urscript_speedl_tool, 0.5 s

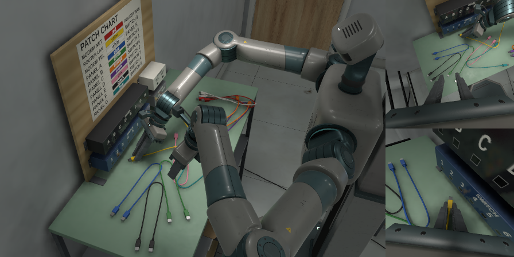R -200 1035 976, -49 84 -24, -44 0 90, 14. L -29 792 693, -30 93 22, 58 0 81, 36. Base. Camera 1054, 1 67 74, 100 -2 0

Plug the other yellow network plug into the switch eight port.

speedl(in_tool([-0.005, 0.012, -0.078, -0.04, 0.00, 0.05]), a=5) # right
rq_move(255) # right
speedl(in_tool([0.000, 0.000, 0.000, 0.00, 0.00, 0.00]), a=5) # left
rq_move(183) # left
set_base([0.000, 0.000, 0.000])
